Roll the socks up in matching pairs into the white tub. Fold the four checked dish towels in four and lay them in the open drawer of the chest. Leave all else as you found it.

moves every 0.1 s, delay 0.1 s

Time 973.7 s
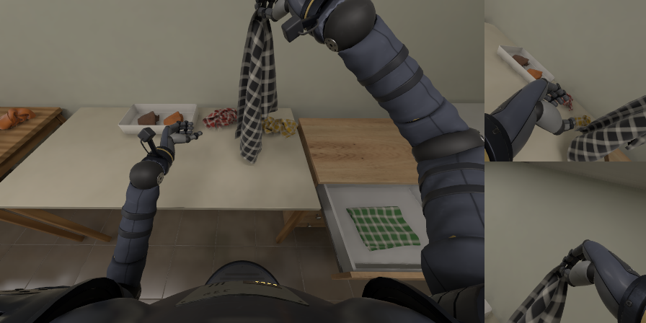C552 R513522380452551572472414542000t516547621i520559626m504555624r487552622l472554609e604560303 L460593355571524566568500427039t515480624i521426625m504426625r487426622l472424609e425631243 E500552

hold
hold
hold
hold
hold
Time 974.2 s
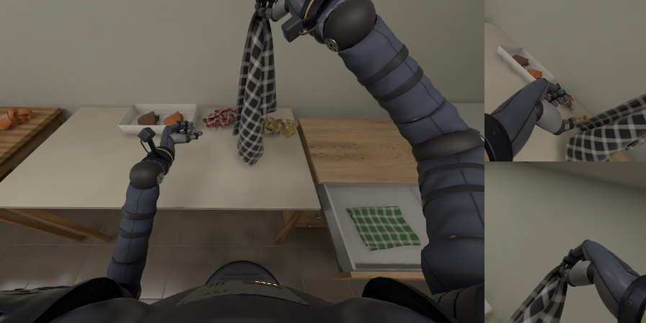C552 R513522380452551572472414542000t516547621i520559626m504555624r487552622l472554609e604560303 L460593355571524566569500427039t515480624i521426625m504426625r487426622l472424609e425631243 E500552

hold
hold
hold
hold
hold
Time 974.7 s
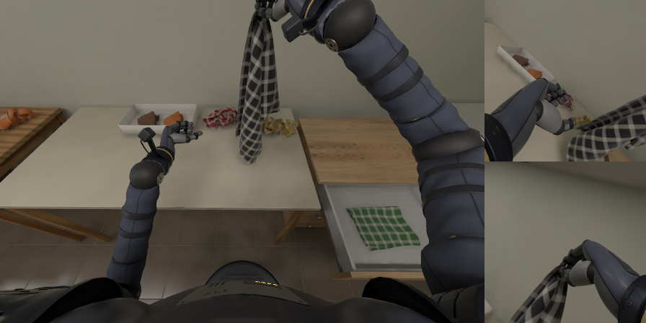C552 R513522380452551572472414542000t516547621i520559626m504555624r487552622l472554609e604560303 L460593355571524566569500427039t515480624i521426625m504426625r487426622l472424609e425631243 E500552

hold
hold
hold
hold
hold
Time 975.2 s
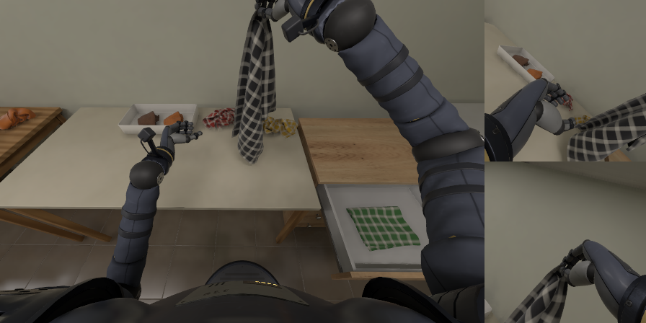C552 R513522380452551572472414542000t516547621i520559626m504555624r487552622l472554609e604560303 L460593355571524566569500427039t515480624i521426625m504426625r487426622l472424609e425631243 E500552

hold
hold
hold
hold
hold
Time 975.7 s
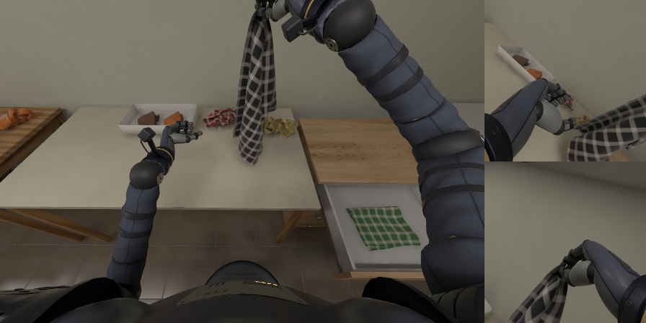C552 R513522380452551572472414542000t516547621i520559626m504555624r487552622l472554609e604560303 L460593355571524566569500427039t515480624i521426625m504426625r487426622l472424609e425631243 E500552

hold
hold
hold
hold
hold
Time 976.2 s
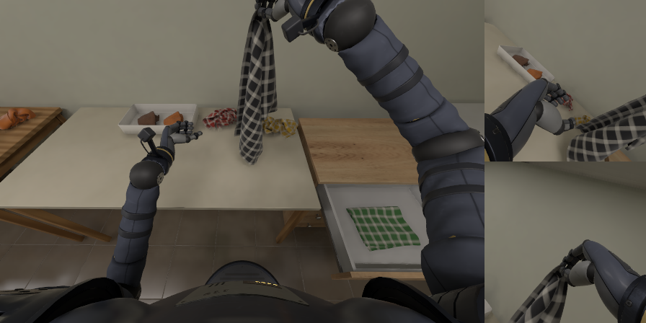C552 R513522380452551572472414542000t516547621i520559626m504555624r487552622l472554609e604560303 L460593355571524566569500427039t515480624i521426625m504426625r487426622l472424609e425631243 E500552

hold
hold
hold
hold
hold
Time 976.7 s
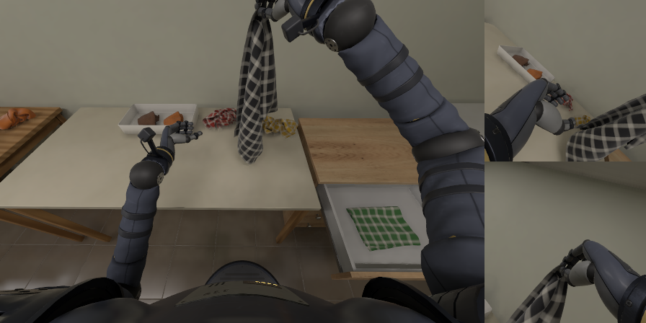C552 R513522380452551572472414542000t516547621i520559626m504555624r487552622l472554609e604560303 L460593355571524566569500427039t515480624i521426625m504426625r487426622l472424609e425631243 E500552

hold
hold
hold
hold
hold
